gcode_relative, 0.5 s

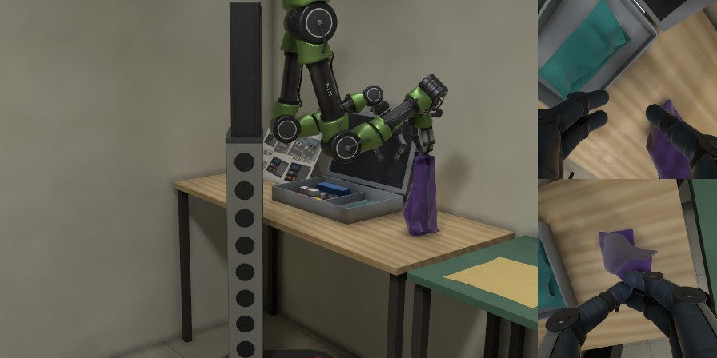R 474 -7 301, 15 16 -97, 44 -90 -8, 0, tips 0 -6 144, 12 6 146, -12 4 145. L 411 245 232, 0 0 -100, 97 -24 0, 36, tips 0 27 145, 12 -26 147, -12 -27 147. Base. Camera -64 -2204 712, 1 97 -23, 100 -1 0

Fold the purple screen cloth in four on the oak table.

T1 G91 G1 X-70.9 Y-31.5 Z-66.4 A-4.7 B2.7 C3.5 S0.0
T2 G91 G1 X3.9 Y-8.9 Z-3.6 A0.0 B0.1 C-1.5 S36.1
